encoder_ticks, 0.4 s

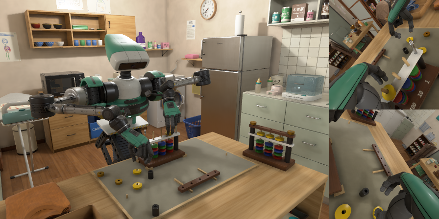R joints 106 64 -96 106 89 -52 5, 548 -196 112, 0 0 -100, 79 62 0, 38, tips 15 21 124, 24 74 125, 7 74 125, -10 40 66, -21 39 60. L joints 114 46 -95 129 68 -69 65, 437 30 153, 0 0 -100, -91 42 0, 47, tips 15 -15 125, 24 -77 126, 6 -78 126, -10 -42 59, -22 -40 53. Torso joints 206. Base. Camera 1298 -607 557, -78 56 -27, 59 81 -2
3252,2778,954,3260,3065,1461,2106,38,15,21,124,24,74,125,7,74,125,-10,40,66,-21,39,60,3351,2568,965,3516,2827,1259,2786,47,15,-15,125,24,-77,126,6,-78,126,-10,-42,59,-22,-40,53,206,0,0,2048

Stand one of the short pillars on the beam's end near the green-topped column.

3208,2712,950,3241,3057,1501,2082,40,15,19,124,23,74,125,7,74,125,-10,41,67,-21,39,60,3389,2654,1037,3496,2961,1240,2630,54,15,-12,125,23,-81,126,6,-82,126,-10,-41,65,-21,-39,58,207,0,0,2048
